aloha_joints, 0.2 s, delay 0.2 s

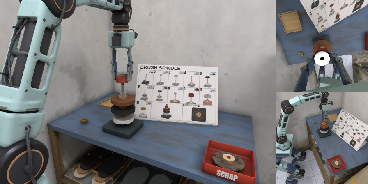R joints -20 18 9 74 -3 88 2, 475 218 259, 0 0 -100, 44 -90 0, 56. Torso joints 238. Base. Camera 22 -424 443, 61 72 -31, 76 -65 0
[-0.342, 0.316, 0.156, 1.288, -0.050, 1.537, 0.037, 0.40, 0.238, 0.000, 0.000, 0.000]

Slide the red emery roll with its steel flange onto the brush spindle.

[-0.341, 0.313, 0.156, 1.319, -0.050, 1.508, 0.037, 0.38, 0.238, 0.000, 0.000, 0.000]
